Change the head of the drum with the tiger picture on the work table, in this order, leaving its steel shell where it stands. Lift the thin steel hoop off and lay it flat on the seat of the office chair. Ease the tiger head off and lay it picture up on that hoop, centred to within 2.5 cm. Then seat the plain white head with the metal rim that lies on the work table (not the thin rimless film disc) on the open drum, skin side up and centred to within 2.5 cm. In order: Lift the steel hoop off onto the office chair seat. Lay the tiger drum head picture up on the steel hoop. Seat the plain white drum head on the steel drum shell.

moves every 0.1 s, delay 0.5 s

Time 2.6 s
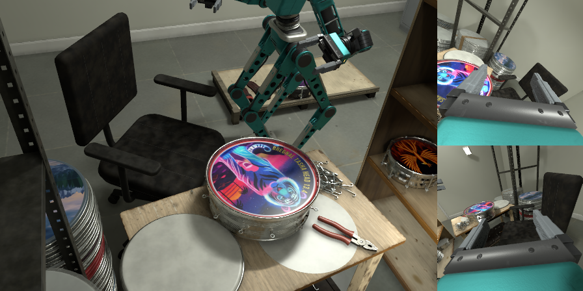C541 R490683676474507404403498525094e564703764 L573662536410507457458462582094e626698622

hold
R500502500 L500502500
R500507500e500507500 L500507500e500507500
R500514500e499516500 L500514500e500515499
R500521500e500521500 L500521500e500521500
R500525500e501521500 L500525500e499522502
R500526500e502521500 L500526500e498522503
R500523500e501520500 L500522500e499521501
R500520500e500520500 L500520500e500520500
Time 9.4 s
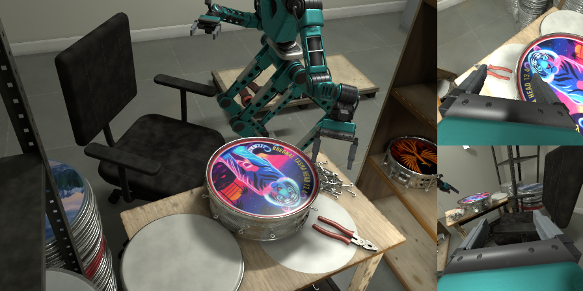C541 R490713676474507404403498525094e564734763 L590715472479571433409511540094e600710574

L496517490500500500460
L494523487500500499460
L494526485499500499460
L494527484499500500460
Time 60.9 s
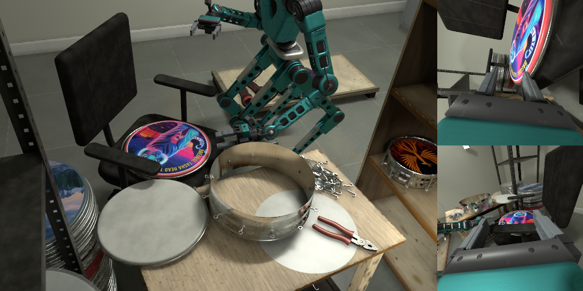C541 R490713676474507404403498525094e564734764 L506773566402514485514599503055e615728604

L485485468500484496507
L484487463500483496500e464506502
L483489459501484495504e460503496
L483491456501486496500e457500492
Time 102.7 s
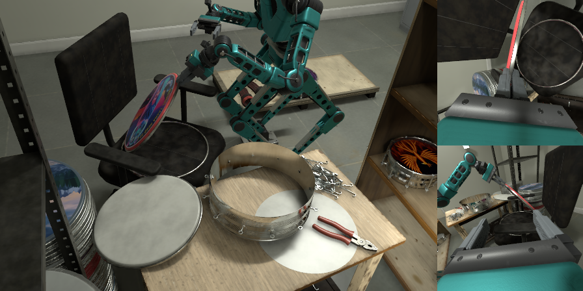C541 R490713676474507404403498525094e564733764 L471712574430571507571571498008e572709576

hold
L500499500
hold
L499501500500500501500
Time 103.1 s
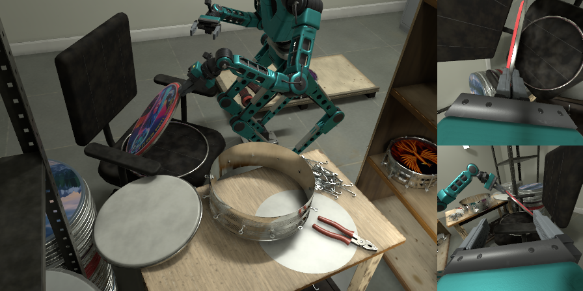C541 R490713676474507404403498525094e564733764 L472722574428569507569572498008e578713579

L497504500501500502500
L496509500501500502500
L499512501500500503500
L503514501500500504500
L510517500501500505500
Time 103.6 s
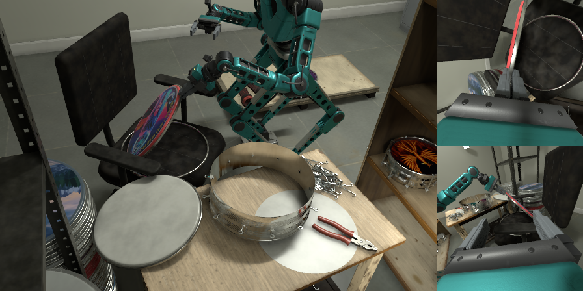C541 R490713676474507404403498525094e564733764 L472724574428570507570572498008e579714579

L515520500500501506500
L518522500500501507500
L518523499501500508500
L517524499501500508500
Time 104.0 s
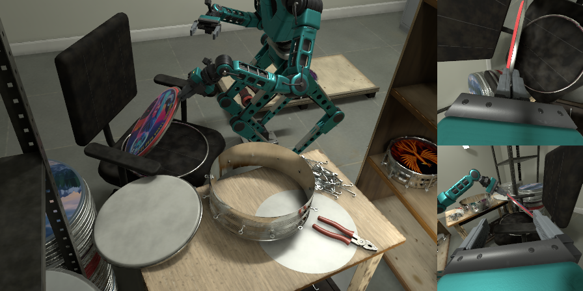C541 R490713676474507404403498525094e564733764 L471728574426567507567575498008e581717581

L517524499500500507500
L516525500500500507500e524503508
L515525500501500508500
L514525499501500508500
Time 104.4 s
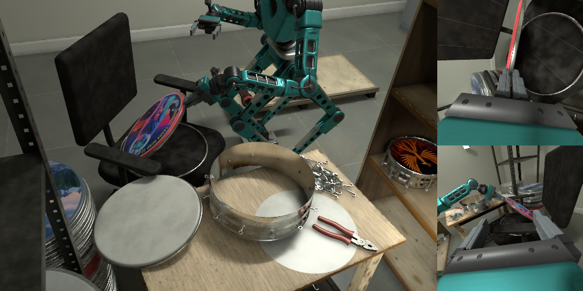C541 R490713676474507404403498525094e564733764 L477736574420560508560580498008e591720584

L513524499500500508500
L513524499500500508500
L512525499500499508500
L511526499500500508500
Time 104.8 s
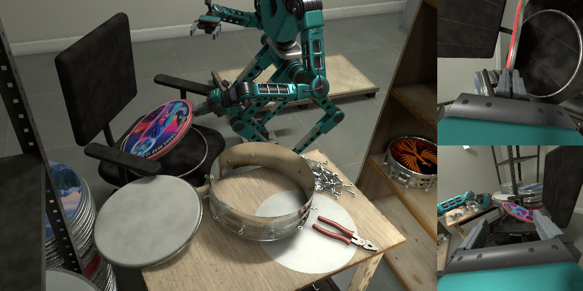C541 R490713676474507404403498525094e564733764 L485747574413548508548588498008e605723590

L510526499500500507500
L509525500500500508500
L508525500500500508500
L507525499500500508500
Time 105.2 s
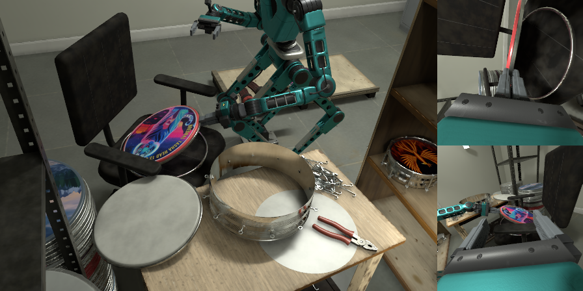C541 R490713676474507404403498525094e564733764 L491758574407536509536593499008e610726597

L506525499500499508500
L505523500500499507500
L504522500500500507500
L503519500500500506500
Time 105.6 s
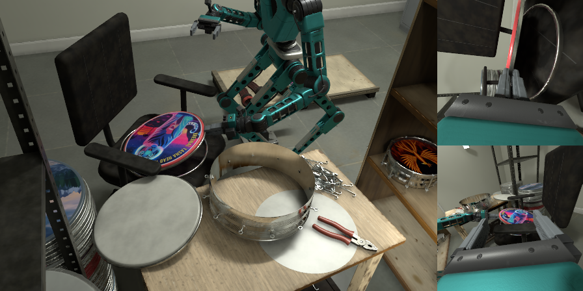C541 R490713676474507404403498525094e564733764 L495768573404526509526597500008e607732608

L502516500500499505500
L502515500500500504500
L502515499501500503500
L501512500
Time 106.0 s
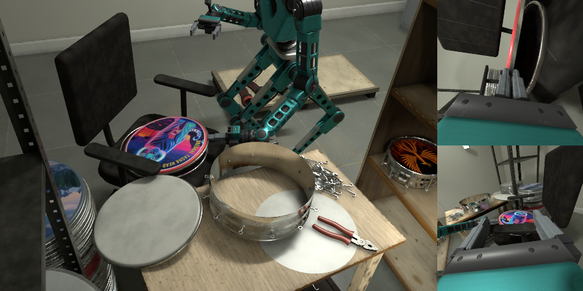C541 R490713676474507404403498525094e564733764 L498779573401513508513599500008e597735615

L500509500500500500500
L500505500500500500500
hold
hold
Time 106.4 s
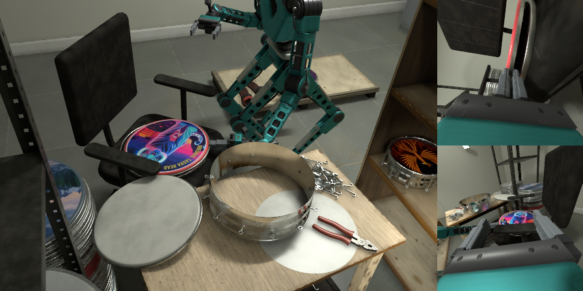C541 R490713676474507404403498526094e564733764 L499786574400504508504600499008e587735612

L500501500500500499510
L500501500500500499508
hold
hold
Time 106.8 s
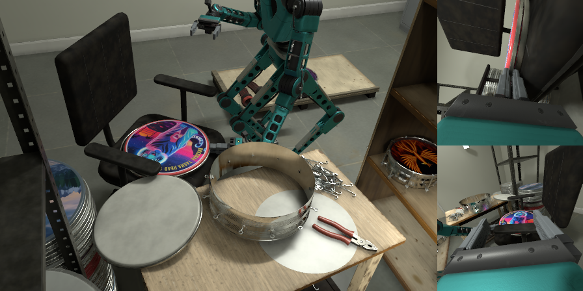C541 R490713676474507404403498525094e564733764 L500790574400501508501600500008e581733608

L501501500
L504501500
L507501499
L510501499
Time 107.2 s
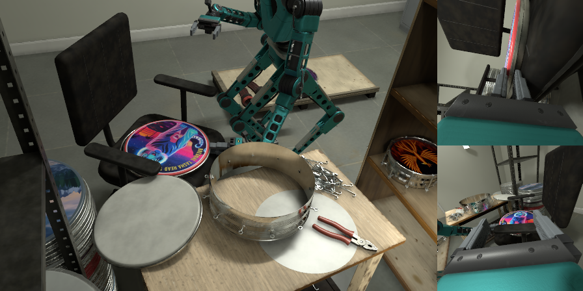C541 R490713676474507404403498525094e564733764 L500790573400502508502600500018e582733609

L511501499
L510501499
L508499499
L505499499
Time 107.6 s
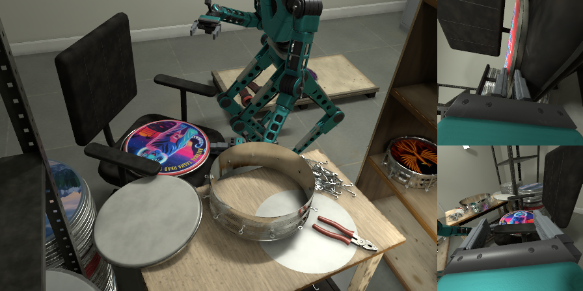C541 R490713676474507404403498525094e564733764 L501790573400502508502600500016e583733609

hold
hold
hold
L502493498500498498500
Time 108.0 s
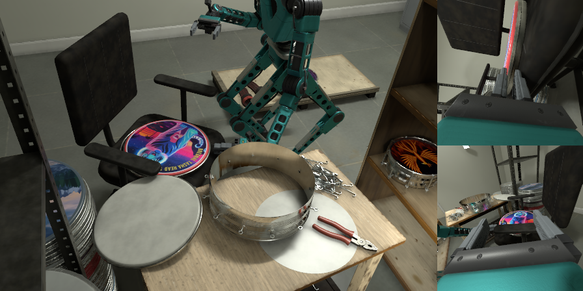C541 R490713676474507404403498525094e564733764 L505790573400502508502600500016e587734610

L504484496500496495500
L505477496500494493500
L504472494500492492503
L497468491500489492500e534497512
L487466487500486493500e524495503
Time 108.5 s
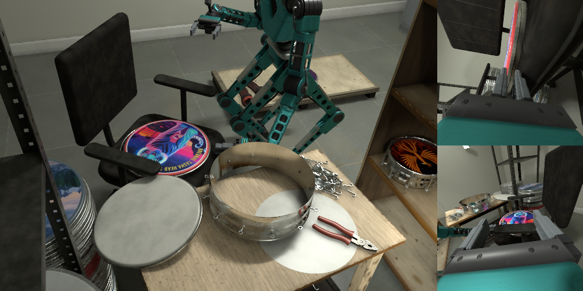C541 R490713676474507404403498525094e564733764 L506790573400503508503600500016e589735612

L481466483500484494500
L478466481500484495500
L481472483500486497500
L484480486500490500500
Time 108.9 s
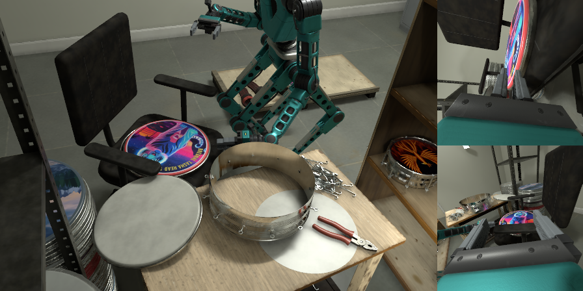C541 R490713676474507404403498525094e564733764 L508781571401513499513599501018e602736620

L488486487500493500500
L490488487499493499500
L493491483499492498500
L486490474498491499500
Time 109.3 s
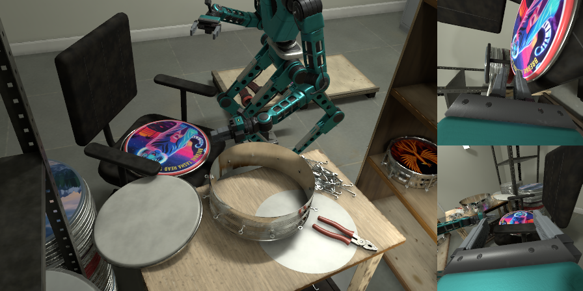C541 R490713676474507404403498525094e564733764 L500766564405523478522597505019e611733615

L479489462497489501500
L478493457496489502500
L480497456495491502500
L483499456496491502500
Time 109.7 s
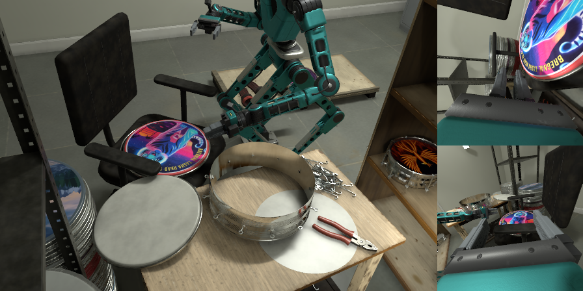C541 R490713676474507404403498525094e564733764 L495759558409524465523597507019e612720590

L485500458497491501500
L488502460497490499500
L490503462498490498500
L492503465499490497500
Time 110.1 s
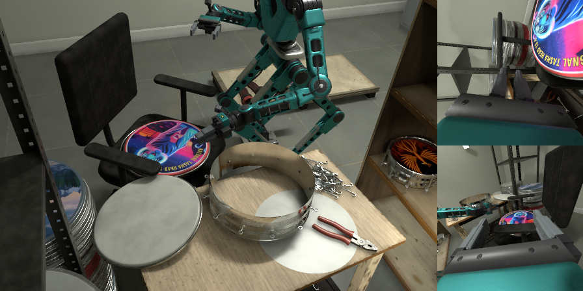C541 R490713676474507404403498526094e564733764 L487755543416521451521598506019e601720585

L494503468499491497500
L495504470500491496500
L497504473502492496500
L499502478503493496500
